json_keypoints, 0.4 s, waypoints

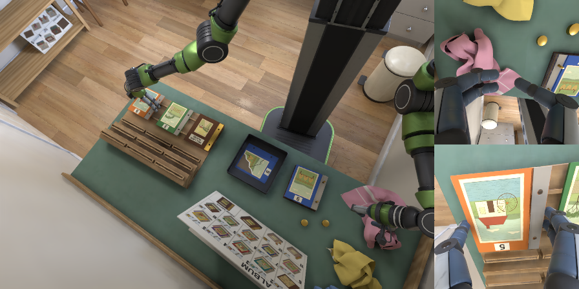R 288 -744 44, 0 2 -100, 16 99 2, 124, tips 0 -72 145, 12 69 147, -12 69 146. L 480 260 115, 0 0 -100, -9 -100 0, 23, tips 0 21 130, 12 -19 130, -12 -19 130. Base. Camera 677 -95 1011, -29 -23 -93, -36 92 -12
{"right": {"points": [287.8, -746.2, 164.1, 276.7, -815.2, 42.9, 299.9, -673.0, 45.4], "thumb": [0.0, -72.3, 145.1], "index": [11.5, 69.0, 146.7], "middle": [-11.5, 68.7, 146.3]}, "left": {"points": [480.5, 260.2, 235.5, 478.1, 238.4, 115.6, 481.8, 281.0, 115.4], "thumb": [0.0, 20.5, 129.8], "index": [11.5, -19.4, 130.4], "middle": [-11.5, -19.2, 130.1]}, "base": [0.0, 0.0, 0.000]}

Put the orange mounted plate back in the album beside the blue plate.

{"right": {"points": [321.6, -602.3, 188.8, 311.7, -664.2, 67.7, 332.5, -536.4, 70.0], "thumb": [0.0, -63.4, 148.0], "index": [11.5, 62.5, 148.6], "middle": [-11.5, 59.8, 148.4]}, "left": {"points": [480.5, 260.5, 235.4, 478.1, 238.9, 115.5, 481.8, 281.1, 115.3], "thumb": [0.0, 20.3, 129.7], "index": [11.5, -18.9, 130.7], "middle": [-11.5, -19.3, 130.0]}, "base": [-0.1, -0.1, 0.000]}
